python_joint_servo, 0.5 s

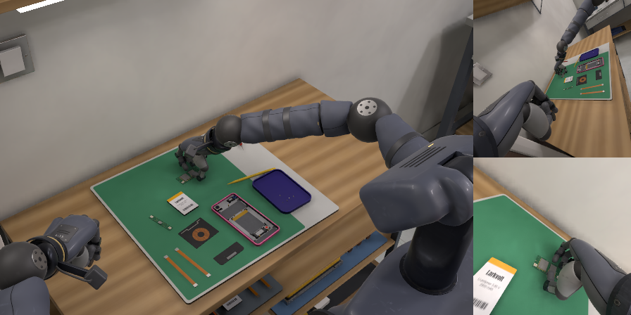R joints 96 12 -115 59 79 -41 56, 731 -39 804, 2 10 -99, 99 11 3, 10, tips 17 29 107, 17 65 108, 6 44 73, -10 40 63, -21 38 57. L joints 83 86 -65 107 123 -61 -33, 478 330 1000, 17 -23 -96, -59 75 -29, 0, tips 21 -44 80, 17 -48 125, 6 -44 74, -10 -40 66, -22 -39 60. Torso joints 559. Base. Camera -167 533 1796, 59 -47 -66, -61 -79 2
right.servo_j([1.668, 0.209, -2.015, 1.035, 1.382, -0.715, 0.972])
right.gripper.move(0.010)
right.move_thumb(0.017, 0.029, 0.107)
right.move_index(0.017, 0.065, 0.108)
right.move_middle(0.006, 0.044, 0.073)
right.move_ring(-0.010, 0.040, 0.063)
right.move_little(-0.021, 0.038, 0.057)
left.servo_j([1.456, 1.500, -1.142, 1.867, 2.143, -1.061, -0.579])
left.gripper.move(0.000)
left.move_thumb(0.021, -0.044, 0.080)
left.move_index(0.017, -0.048, 0.125)
left.move_middle(0.006, -0.044, 0.074)
left.move_ring(-0.010, -0.040, 0.066)
left.move_little(-0.022, -0.039, 0.060)
torso.move(0.559)
base.move(0.000, 0.000, 0.000)

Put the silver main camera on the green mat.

right.servo_j([1.685, 0.217, -2.004, 1.048, 1.390, -0.733, 0.964])
right.gripper.move(0.009)
right.move_thumb(0.017, 0.030, 0.107)
right.move_index(0.017, 0.064, 0.108)
right.move_middle(0.006, 0.044, 0.074)
right.move_ring(-0.010, 0.040, 0.066)
right.move_little(-0.021, 0.039, 0.059)
left.move_index(0.017, -0.049, 0.125)
left.move_middle(0.006, -0.043, 0.074)
